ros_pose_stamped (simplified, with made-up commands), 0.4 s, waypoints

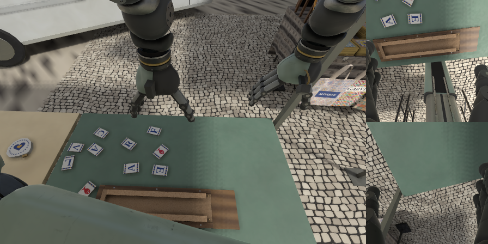R 532 -175 453, 0 0 -100, 0 100 0, 126, tips 0 -75 145, 23 74 147, 0 74 147, -23 74 147. L 388 137 478, 0 0 -100, 1 -100 0, 126, tips 0 76 145, 23 -74 147, 0 -74 147, -23 -74 147. Base. Head 14 53. Camera 128 18 809, 58 15 -80, 24 -97 0
right_pose: {position: {x: 0.5320, y: -0.1751, z: 0.4529}, orientation: {x: 0.000, y: -1.000, z: 0.000, w: 0.001}}
right_gripper: {position: 0.1261}
right_thumb: {thumb_x: 0.0000, thumb_y: -0.0753, thumb_z: 0.1451}
right_index: {index_x: 0.0230, index_y: 0.0736, index_z: 0.1467}
right_middle: {middle_x: 0.0000, middle_y: 0.0736, middle_z: 0.1467}
right_ring: {ring_x: -0.0230, ring_y: 0.0736, ring_z: 0.1467}
left_pose: {position: {x: 0.3883, y: 0.1368, z: 0.4777}, orientation: {x: 1.000, y: 0.004, z: -0.001, w: 0.000}}
left_gripper: {position: 0.1261}
left_thumb: {thumb_x: 0.0000, thumb_y: 0.0757, thumb_z: 0.1449}
left_index: {index_x: 0.0230, index_y: -0.0740, index_z: 0.1466}
left_middle: {middle_x: 0.0000, middle_y: -0.0740, middle_z: 0.1466}
left_ring: {ring_x: -0.0230, ring_y: -0.0740, ring_z: 0.1466}
base: {forward: 0.0000, left: 0.0000, turn_left: 0.000}
head: {pan: 0.243, tilt: 0.925}

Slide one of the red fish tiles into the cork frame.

right_pose: {position: {x: 0.5320, y: -0.1753, z: 0.4530}, orientation: {x: 0.000, y: -1.000, z: 0.000, w: 0.001}}
left_pose: {position: {x: 0.3880, y: 0.1551, z: 0.4352}, orientation: {x: 0.989, y: 0.148, z: -0.002, w: 0.000}}
left_gripper: {position: 0.1083}
left_thumb: {thumb_x: 0.0000, thumb_y: 0.0627, thumb_z: 0.1452}
left_index: {index_x: 0.0230, index_y: -0.0613, index_z: 0.1468}
left_middle: {middle_x: 0.0000, middle_y: -0.0613, middle_z: 0.1468}
left_ring: {ring_x: -0.0230, ring_y: -0.0613, ring_z: 0.1468}
base: {forward: -0.0002, left: 0.0001, turn_left: 0.000}
head: {pan: 0.241, tilt: 0.925}
